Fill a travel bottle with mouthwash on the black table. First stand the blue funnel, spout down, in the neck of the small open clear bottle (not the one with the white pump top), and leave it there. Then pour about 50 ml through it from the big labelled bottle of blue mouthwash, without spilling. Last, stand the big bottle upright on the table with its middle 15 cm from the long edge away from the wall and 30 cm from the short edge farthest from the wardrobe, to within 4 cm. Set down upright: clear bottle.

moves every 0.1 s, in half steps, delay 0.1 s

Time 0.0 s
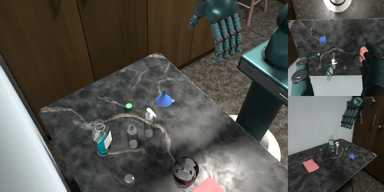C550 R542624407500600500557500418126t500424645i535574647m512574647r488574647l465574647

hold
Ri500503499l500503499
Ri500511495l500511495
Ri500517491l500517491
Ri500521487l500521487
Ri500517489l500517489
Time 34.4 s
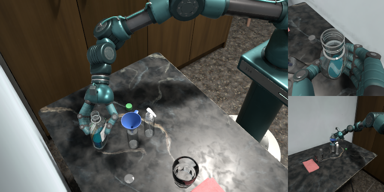C550 R457688376497558419400497502040t500470644i535527646m512528647r488527646l465524646

R501476526518478518500
R506482520520474522500
R506486516522472522500
R506488512522472522500
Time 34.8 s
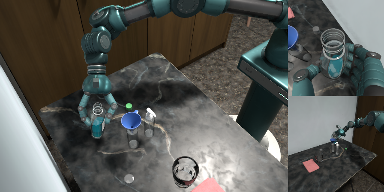C550 R458685380501567426402486486040t500470644i535527646m512528647r488527646l465524646

R506488510522472522500
R506490510522472522500
R504490510522474522500
R504490508522474522500
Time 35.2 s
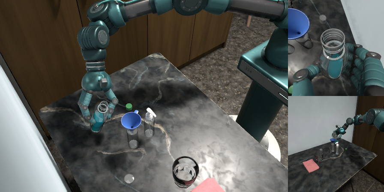C550 R459683383503578437410475465040t500470644i535527646m512528647r488527646l465524646

R504490508524472523500
R506492506524474523500
R504490504521478524500
R506488502519482526500
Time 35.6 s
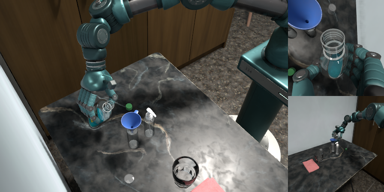C550 R459681385499587451424468443040t500470644i535527646m512528647r488527646l465524646

R506488500517488526500
R508486498517494528500
R508486498515498530500
R508486496515500530500
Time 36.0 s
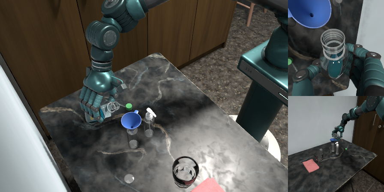C550 R461679385485591461435461435040t500470644i535527646m512528647r488527646l465524646

R506488498511502524500
R506492498508502516500
R502496500504500510500
hold
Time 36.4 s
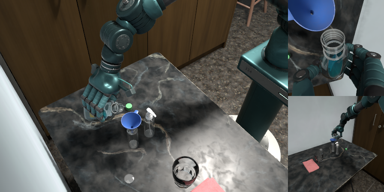C550 R461677385473590467440457433040t500470644i535527646m512528647r488527646l465523646

hold
hold
R504494498506504510500
R508490496512504518500
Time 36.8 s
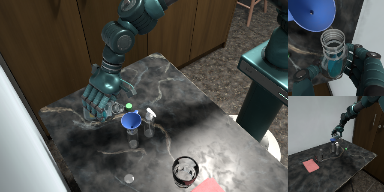C550 R461677385472590467440457432040t500470644i535527646m512528647r488527646l465523646

R512486494513502524500
R508490498513502524500
R506488496511502526500
R506490498511500524500
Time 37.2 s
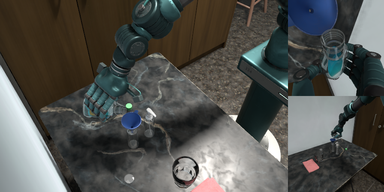C550 R463675384458587476446454430040t500470644i535527646m512528647r488527646l465523646

R506488498511500524500
R506490496512500522500
R504490496510500522500
R504490498508500520500
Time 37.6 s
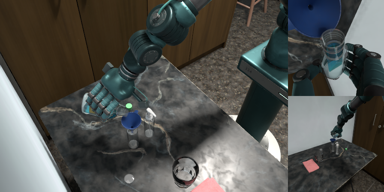C550 R463673384444581482454451426040t500470644i535527646m512528647r488527646l465523646

R502492500508500516500
R502494498506500512500
R502494500506500510500t500517496m500492499r500492499
R502494500504502508500
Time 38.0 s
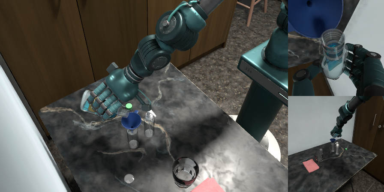C550 R464671383435575485459450424040t500470644i535527646m512528647r488527646l465523646

R502496498504502506500
R500498498502500506500
R500498500502500504500
R500498500502500504500
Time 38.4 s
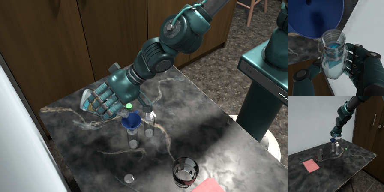C550 R464671383432572487461450423040t500470644i535527646m512528647r488527647l465523646

R500496500
R502498500502500502500
R502498500502500502500
hold
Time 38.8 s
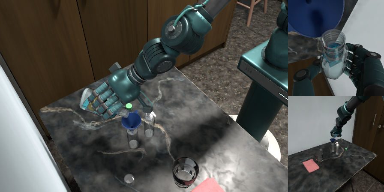C550 R464670383431571488462450422040t500470644i535527646m512528647r488527647l465523646

R500498500500500502500
hold
hold
hold
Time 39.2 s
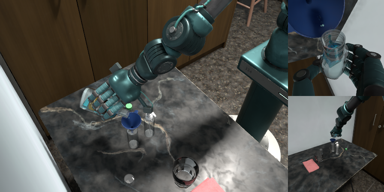C550 R464670383430571489462450422040t500470644i535527646m512528647r488527647l465523646

hold
hold
hold
hold
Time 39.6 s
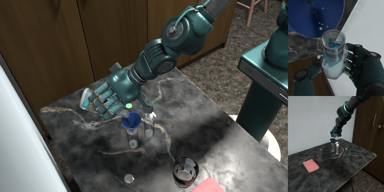C550 R464670383430571489462450422040t500470644i535527646m512528647r488527647l465523646

hold
hold
hold
hold
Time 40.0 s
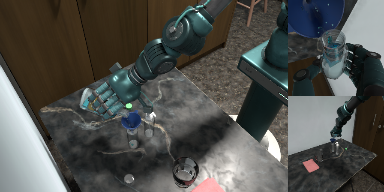C550 R464670383430571489462450422040t500470644i535527646m512528647r488527647l465523646

hold
hold
hold
hold
